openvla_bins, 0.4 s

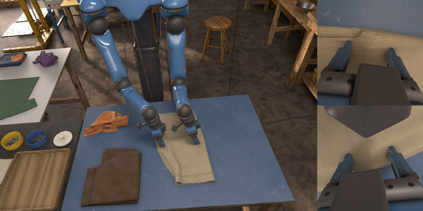R 20 187 1317, 29 67 69, 4 71 -70, 78. L 207 172 1312, 36 65 67, 4 70 -71, 77. Base. Camera 1911, -8 -70 -71

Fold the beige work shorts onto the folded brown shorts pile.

128 129 130 128 128 128 212 129 129 129 128 128 128 208 128 128 128
